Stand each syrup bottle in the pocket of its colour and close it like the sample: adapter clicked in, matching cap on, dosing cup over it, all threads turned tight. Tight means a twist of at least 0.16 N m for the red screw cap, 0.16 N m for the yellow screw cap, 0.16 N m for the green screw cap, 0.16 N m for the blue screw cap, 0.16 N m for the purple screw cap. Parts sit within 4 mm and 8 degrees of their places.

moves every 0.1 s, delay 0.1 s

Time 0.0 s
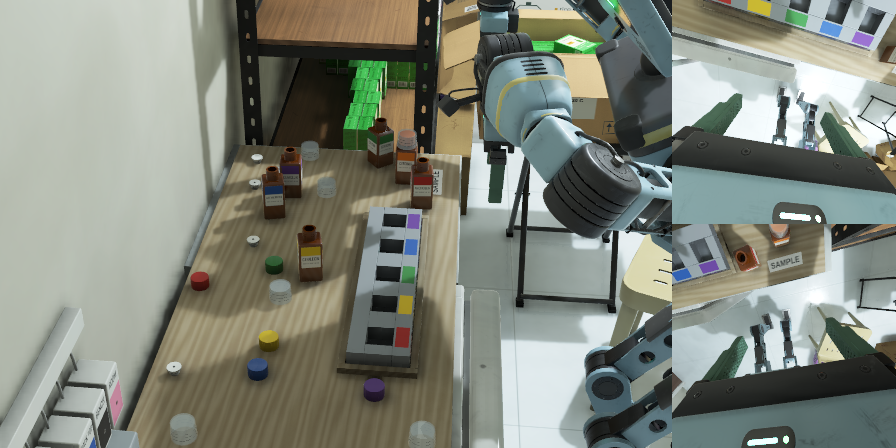C533 R570708691499600500512500599110e606671758 L562714605500600501511499599110e581675531

hold
B500501499
B500504495
B500509490
B500514485
B499518481
B499521477
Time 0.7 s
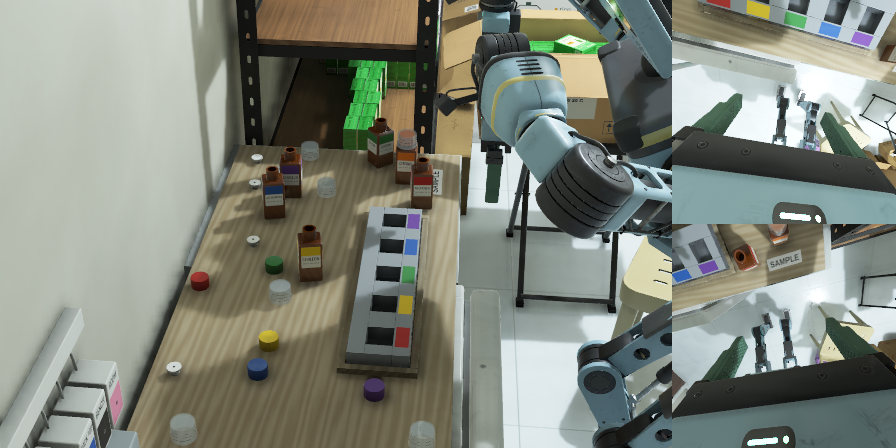C533 R572708690499600500516500599110e611671754 L561714604500600500515500599110e576674529

B500525472
B500528469
B500530466
B500533464
B500535461
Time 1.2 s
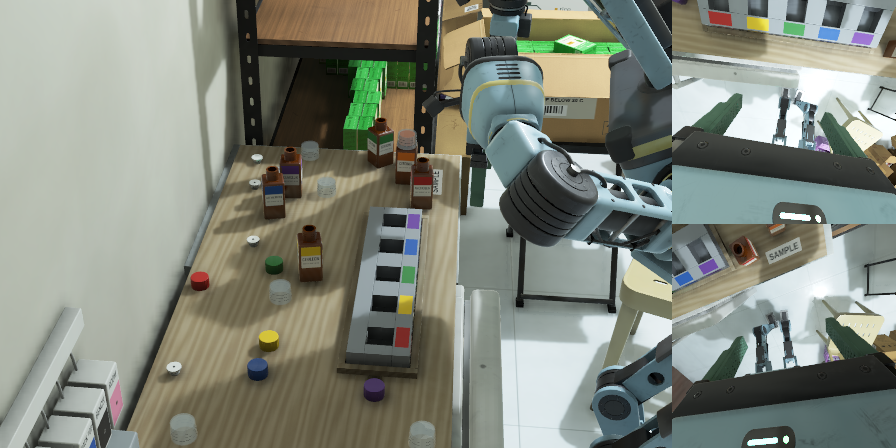C533 R576708686499600500526500597110e620671747 L556714602500600500525500597110e564674526

B500536460
B500536459
B500537459
B500537459
B500536460
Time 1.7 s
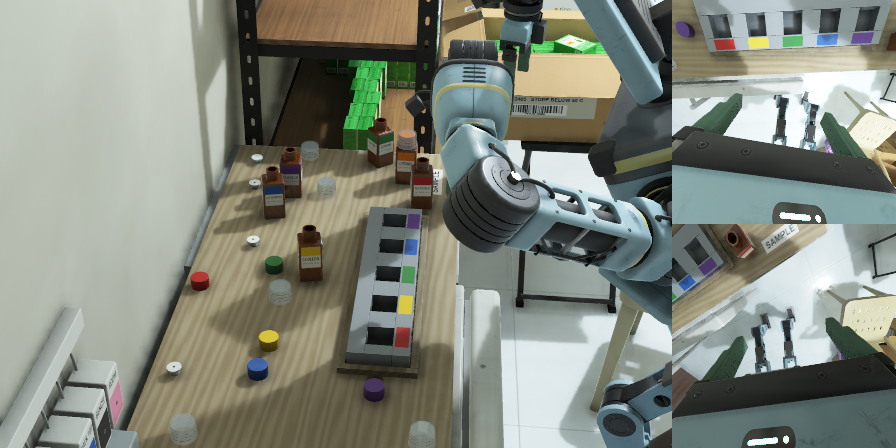C533 R582708679499600500540500592110e635671733 L549714599500600500540500592110e545674523

B500534462
B500532464
B500530466
B500528469
B500525473
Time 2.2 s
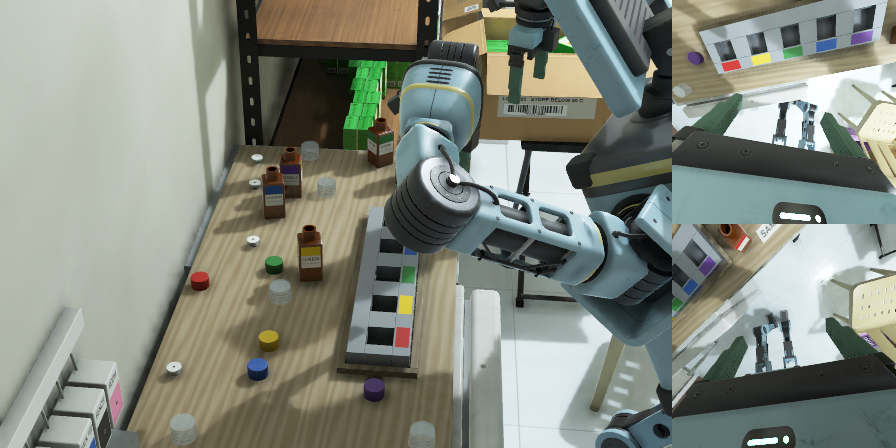C533 R586708673499600500553500585110e646671718 L541714598500600501553499585110e527674523

B500521477
B500517481
B500513486
B500508490
B499504495
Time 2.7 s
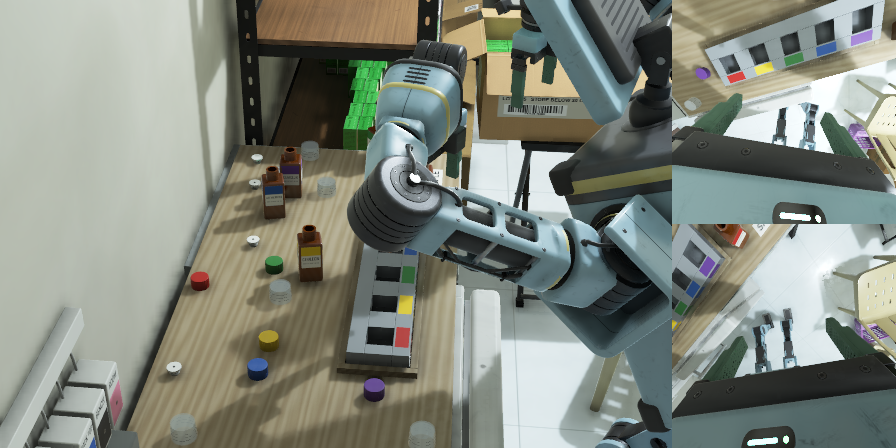C533 R587708668499600500560500580110e651671708 L537714598500600501560499580110e516675524

hold
hold
hold
hold
hold
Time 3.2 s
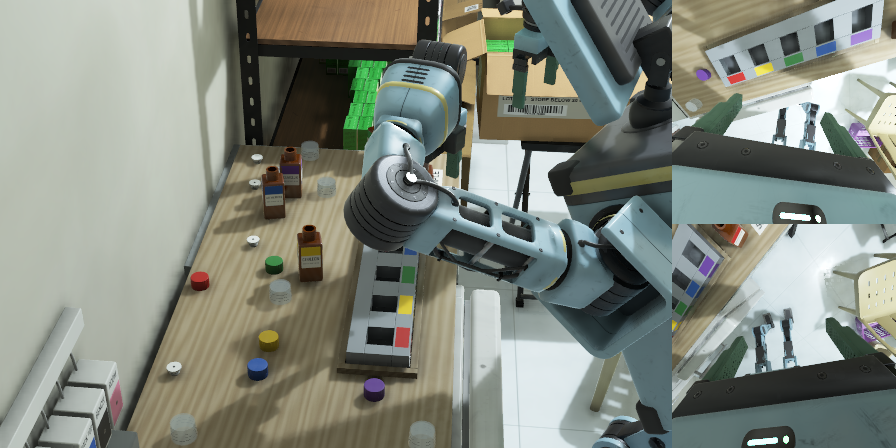C533 R588708668499600500561500579110e652671707 L537714598500600501560499580110e515675525

hold
L491503504500496500500
L479507509500492500489
L465511514500487500500
L455515518500483500473
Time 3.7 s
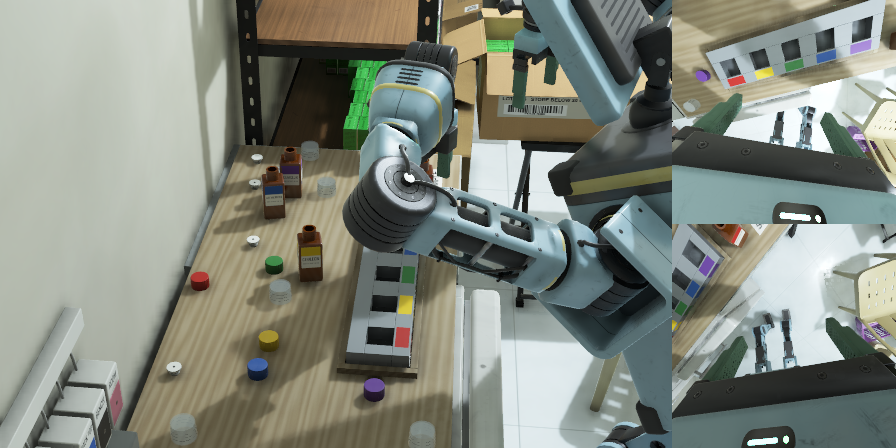C533 R588708668499600500561500579110e652671707 L531716601500600501553499585103e514677526

L451518520500481500500e496506516
L451519521500480501482
L451520521500480501500
L451524521500481501495
L452526520500481501500
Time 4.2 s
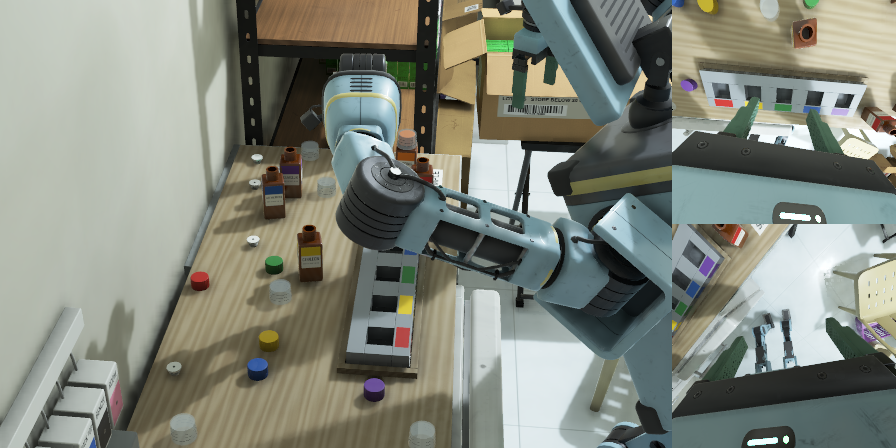C533 R588708668499600500561500579110e652671707 L507725611501600500523500597067e512681535

L457527517500481501500e498511524
L469525513500485501500
L481519509500490501500
L491511504
L497503501
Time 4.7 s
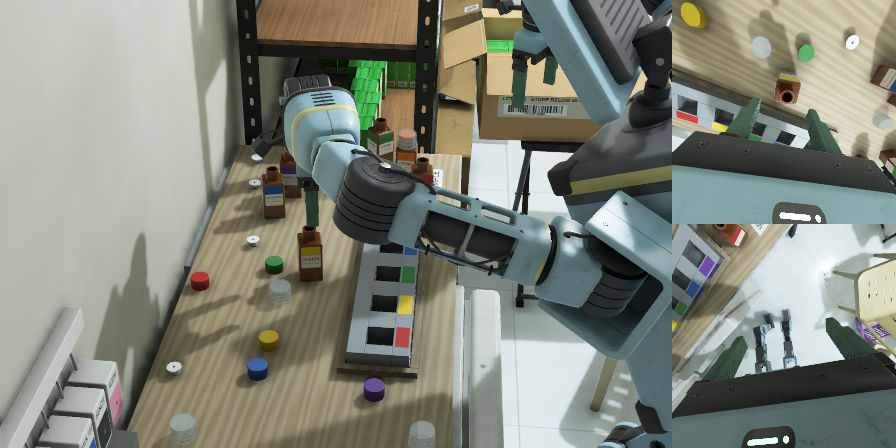C533 R588708668499600500561500579110e652671707 L487739620501600499493501600064e511687547

hold
hold
L501511501500498500500
L501522501
L500526500500498501500
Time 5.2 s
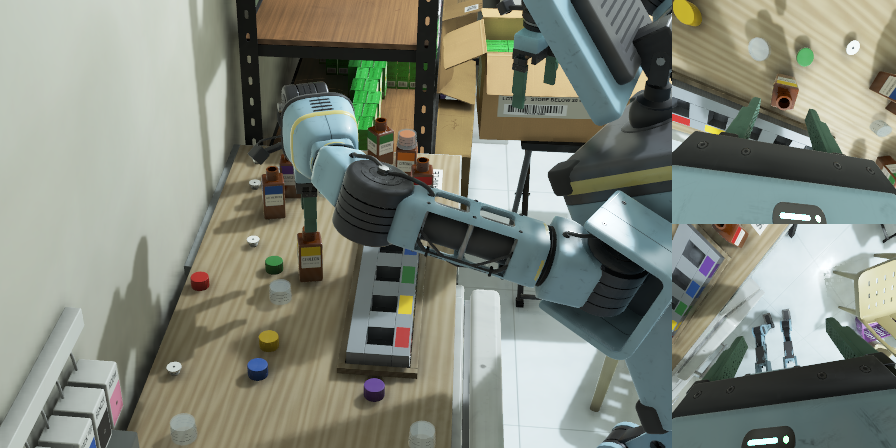C533 R588708668499600500561500579110e652671707 L487743620500600500490500600064e511689547

L500525500501499501495
L501524500
L501523500500500499490e499508500
L500516500
L500508500
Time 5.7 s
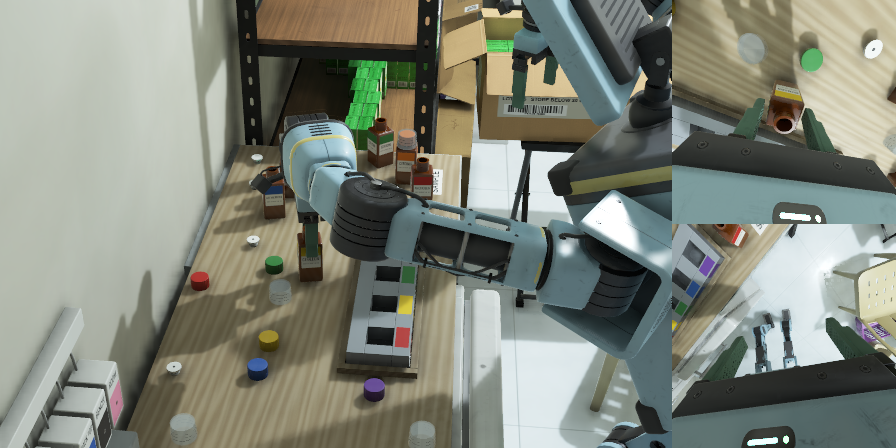C533 R588708668499600500561500579110e652671707 L487756620500600500489500599053e509695546

L500503500
hold
hold
L500499500500500501483
hold
L500500500500500500500
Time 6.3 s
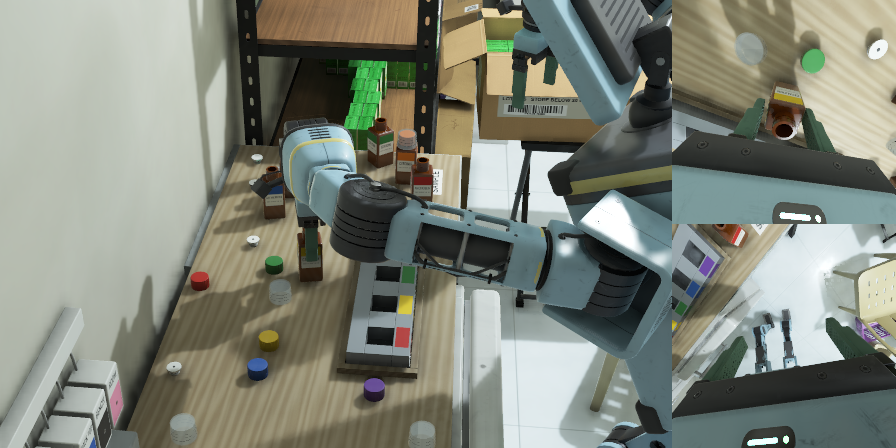C533 R588708668499600500561500579110e652671707 L487757620500600500489500599046e509695546

hold
hold
L500500500500500500494
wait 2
L502489498500501500500
L507478494500503500500
L519471482500505500500
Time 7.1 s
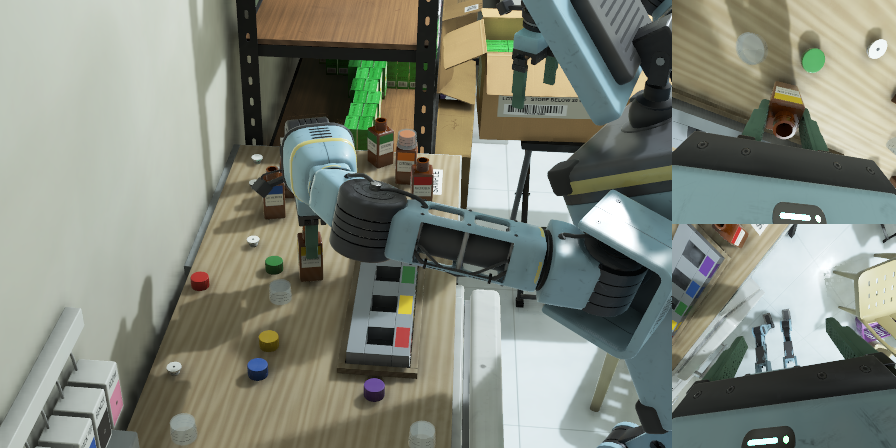C533 R588708668499600500561500579110e652671707 L487756620500600500490500599040e509695546

L532472469500507499500e502483462
L539477462500508499500e504485455
L542484459500508499500e505493454
L543491459500507499500e506499457
L542497461499507499500e507502460
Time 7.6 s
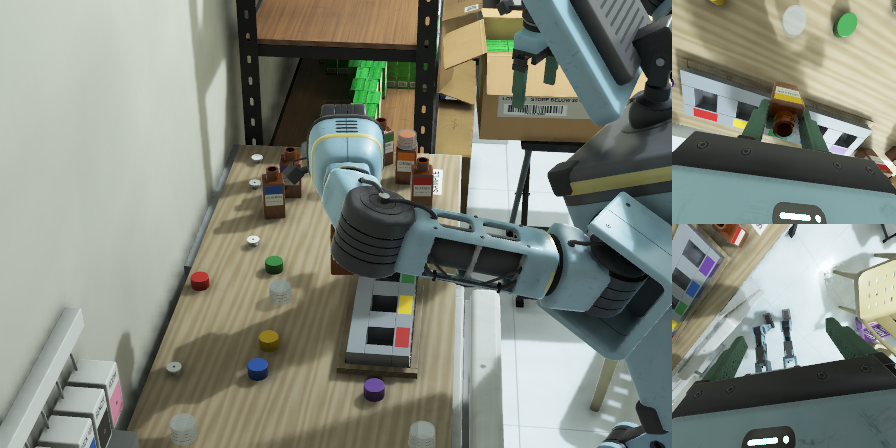C533 R588708668499600500561500579110e652671707 L506742601499600501504499600040e511688521

L533504469499506499500e506504471
L522509479500504499500e504506481
L511507490500502499500e502504490
L504503497e501500497
hold
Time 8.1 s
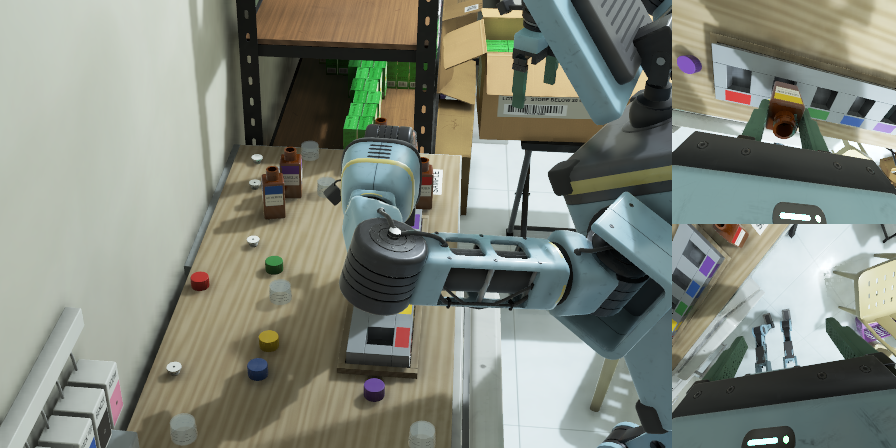C533 R588708668499600500561500579110e652671707 L518744589500600501512499599040e513690511

hold
L499505500
L499510500
L499510499
L500508499
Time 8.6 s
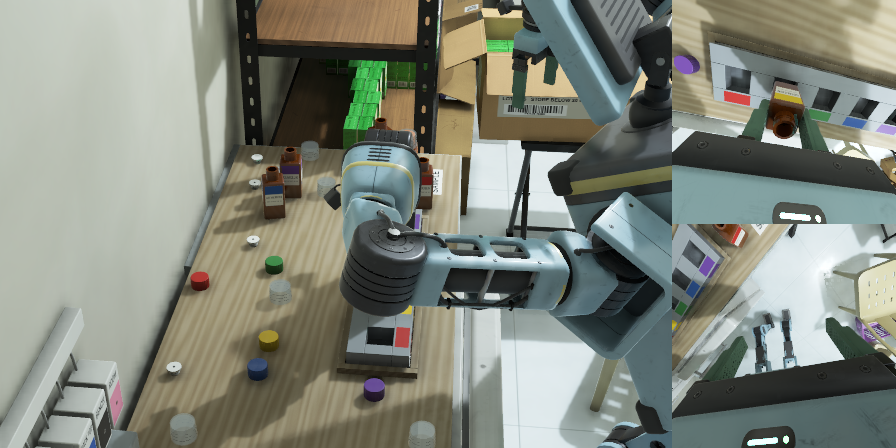C533 R588708668499600500561500579110e652671707 L518747589500600500512500599040e512690511

L500508500
L500510500
L500512500
L500513500
L500510500
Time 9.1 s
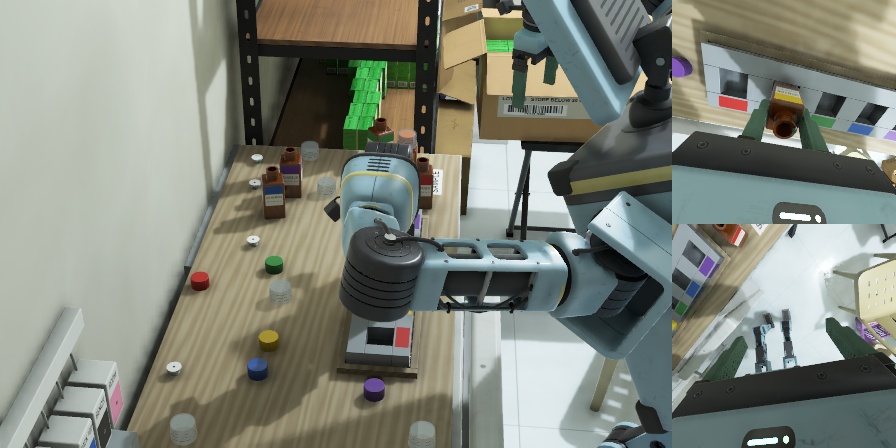C533 R588708668499600500561500579110e652671707 L518753588500600500512500599040e512693511

L500507500
hold
L500501500
hold
hold
L500500500500500500516
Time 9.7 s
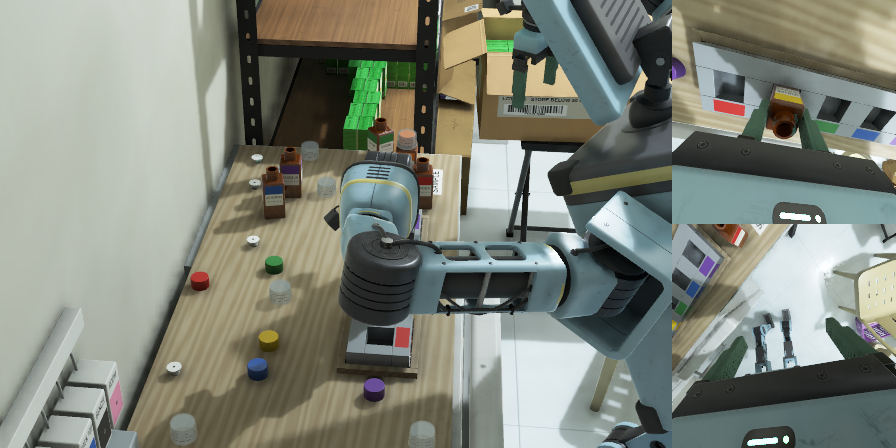C533 R588708668499600500561500579110e652671707 L518755588500600500512500599040e511694511

hold
hold
hold
L500493500
L500480500
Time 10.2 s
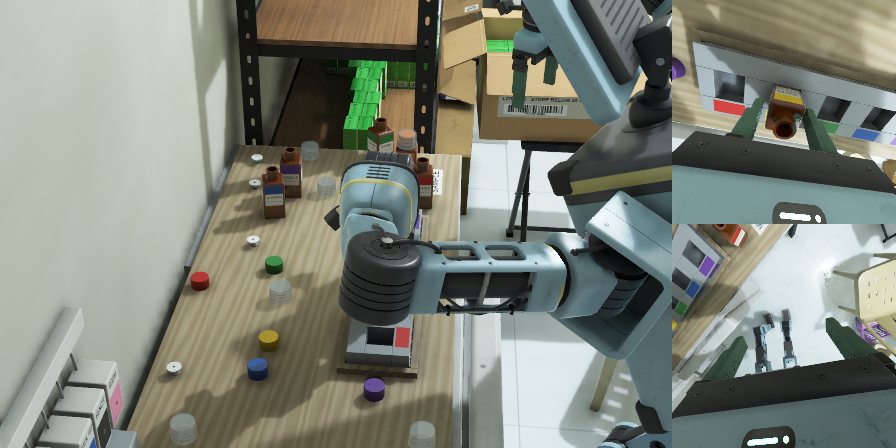C533 R588708668499600500561500579110e652671707 L518755588500600500512500599056e512694511

L498471500
L495468498e504487497
L483474493e505489495
L464486485499500501500
L449497479500500502497
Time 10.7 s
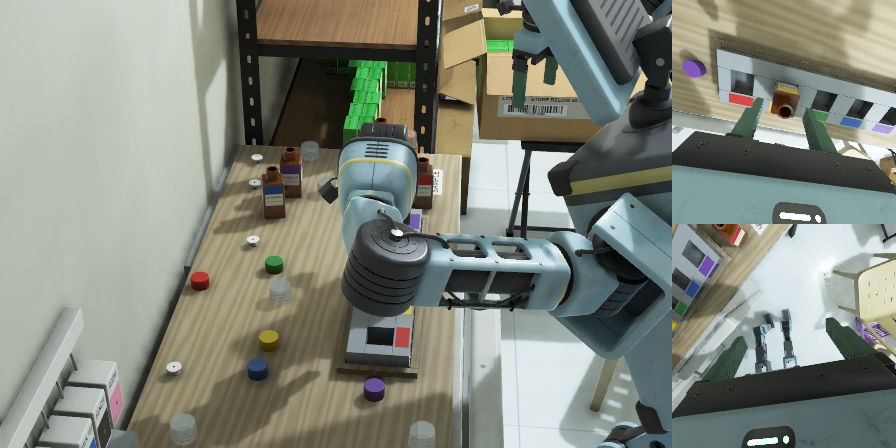C533 R588708668499600500561500579110e652671707 L512741586500600500512500599056e514689508

L442504476500500502500
L440507475500500502497
L440508476500500503500e501505495
L441511476500500503497e499504500
L440512476e497505505
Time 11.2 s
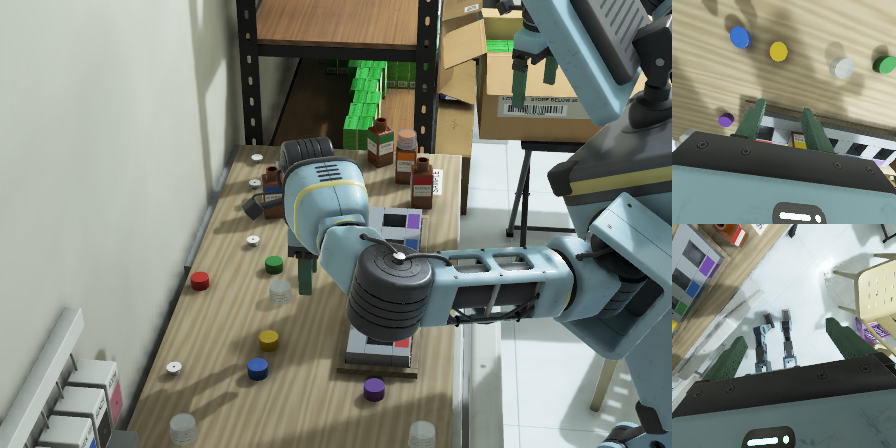C533 R588708668499600500561500579110e652671707 L480743574497600501512500599047e514694503

L440515475499500502500e495507510
L441516476499500503500e493507515
L443517477500500503500e492508519
L446519478500501503500e491509524
L453521481499501503497e491510527
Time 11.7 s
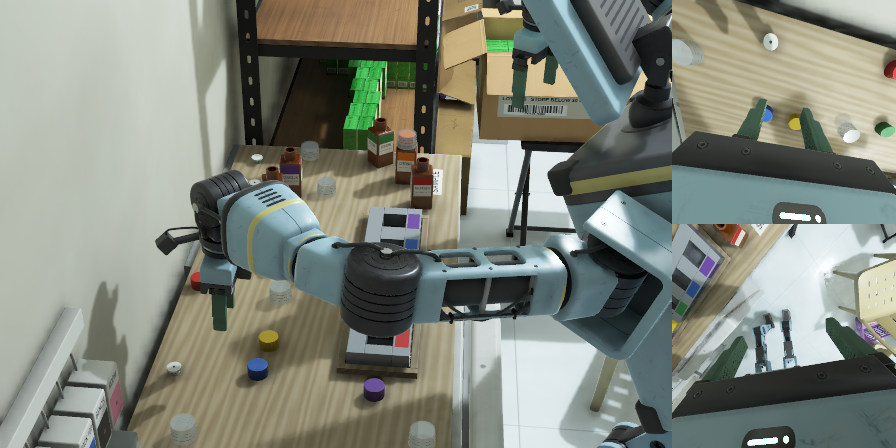C533 R588708668499600500561500579110e652671707 L451751562494600501511499599047e511697510

L463519487
L475515492500500502500
L489508497
hold
hold
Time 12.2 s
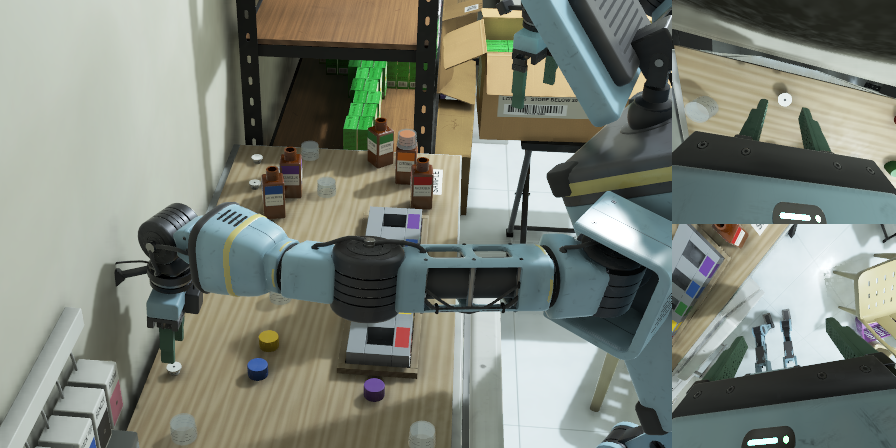C533 R587708668499600500561500579110e652671707 L434759556492600501512500599044e508702522

hold
hold
hold
L499508501
L499516501
L499520501
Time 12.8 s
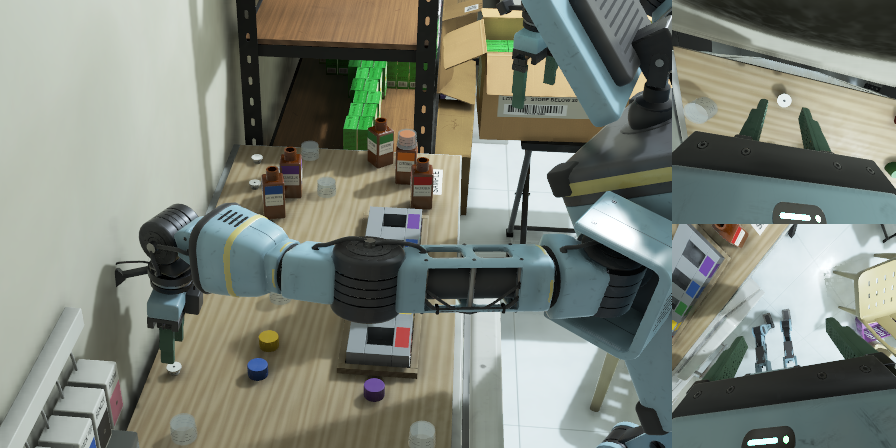C533 R588708668499600500561500579110e652671707 L433762556491600501512500599044e508704522

L499518501500500500494
L500513500
L500506500
L500502500
hold
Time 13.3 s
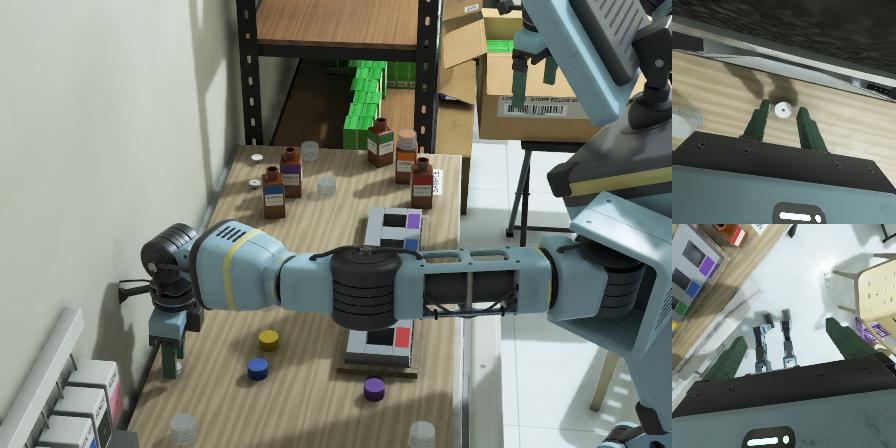C533 R588708668499600500561500579110e652671707 L433769556491600501512500599038e508707523

L500500500500500500474
hold
hold
hold
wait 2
R488503509501502501500 L502487501
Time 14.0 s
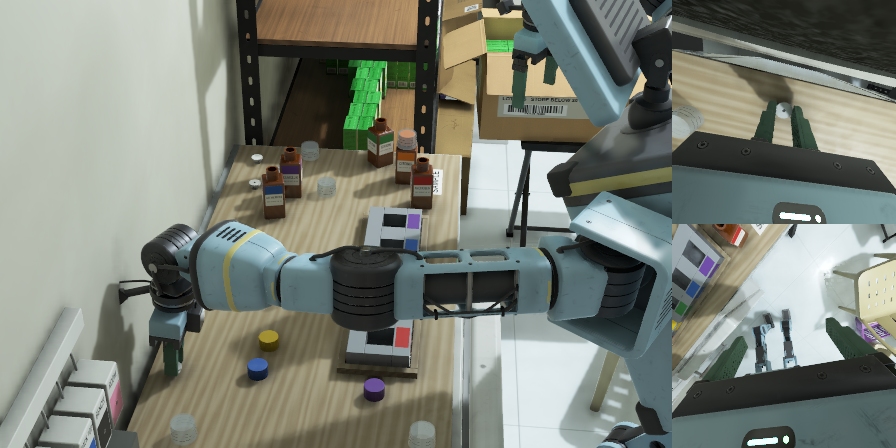C533 R588708668499600500561500579110e652671707 L433769557491600501512500599022e508707523

R475507518502504503493 L507474503
R465511525503505504500e486504499 L519468509
R458513530504506505487e484504498 L531467514
R453515534505507506500e478506496 L541468517
R448518538505508506487e474509495 L549472521e510485474
